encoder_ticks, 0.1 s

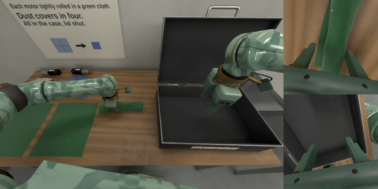R joints 106 50 -96 123 129 -106 16, 399 -197 234, 0 1 -100, -100 0 0, 66. L joints 67 46 -85 110 81 -95 15, 460 209 48, 21 4 -98, -96 -16 -22, 67. Torso joints 339. Base. Head 8 52. Camera 140 11 569, 62 9 -78, 15 -99 0
3255,2620,953,3445,3511,848,2225,66,2814,2571,1081,3299,2973,972,2215,67,339,0,0,2048,2144,2634

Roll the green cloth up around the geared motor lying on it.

3252,2620,953,3445,3509,849,2225,66,2797,2586,1057,3352,2853,988,2273,64,340,0,0,2048,2143,2634
